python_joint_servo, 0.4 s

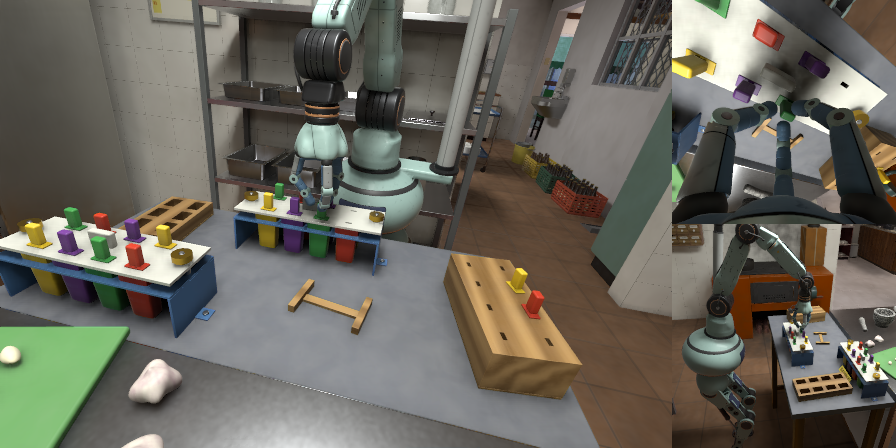R joints 3 12 117 2 46 -100, 393 -17 133, -3 3 -100, -9 100 3, 20, tips 0 -17 146, 16 9 146, -16 8 146. Torso joints 280. Base. Camera 947 177 383, -86 -24 -45, -31 95 8
arm.servo_j([0.058, 0.203, 2.040, 0.043, 0.800, -1.748])
arm.gripper.move(0.020)
arm.move_thumb(0.000, -0.017, 0.146)
arm.move_index(0.016, 0.009, 0.146)
arm.move_middle(-0.016, 0.008, 0.146)
torso.move(0.280)
base.move(0.000, 0.000, 0.000)

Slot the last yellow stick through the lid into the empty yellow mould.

arm.servo_j([-0.039, 0.154, 1.994, 0.031, 0.888, -1.510])
arm.gripper.move(0.028)
arm.move_thumb(0.000, -0.022, 0.146)
arm.move_index(0.019, 0.011, 0.146)
arm.move_middle(-0.019, 0.011, 0.146)
